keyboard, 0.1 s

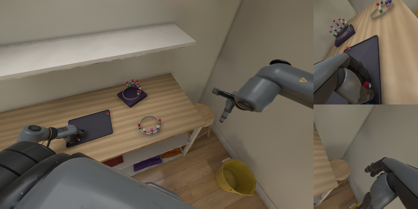R 306 427 309, 0 100 0, 61 0 79, 96, tips 17 -13 122, 29 106 123, 6 107 125, -18 107 121. L -474 697 295, 0 100 -1, -67 -1 -74, 22, tips 17 -27 124, 25 -66 125, 6 -66 124, -13 -40 66. Camera 1500, 0 78 63, 100 0 0

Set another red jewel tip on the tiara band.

L> x10 thumb 0 -1 0 index 0 1 0 middle 0 1 0
